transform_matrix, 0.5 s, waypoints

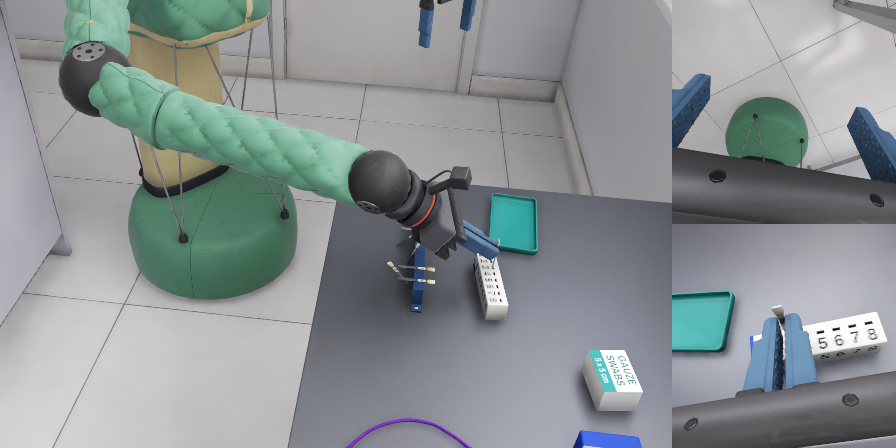R 1124 -230 71, 56 61 -56, 73 -68 -1, 5. L 770 68 213, 0 0 -100, 0 -100 0, 110. Camera 1542 -961 755, -56 55 -62, 68 73 3
right matrix: 0.391 0.730 0.561 1.124 0.406 -0.683 0.607 -0.230 0.826 -0.009 -0.564 0.071; gripper: 0.005
left matrix: 1.000 0.002 -0.002 0.770 0.002 -1.000 0.002 0.068 -0.002 -0.002 -1.000 0.213; gripper: 0.110

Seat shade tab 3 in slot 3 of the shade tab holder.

right matrix: 0.397 0.729 0.558 1.124 0.409 -0.685 0.603 -0.231 0.822 -0.011 -0.570 0.065; gripper: 0.007
left matrix: 1.000 0.001 -0.001 0.769 0.001 -1.000 0.001 0.067 -0.001 -0.001 -1.000 0.213
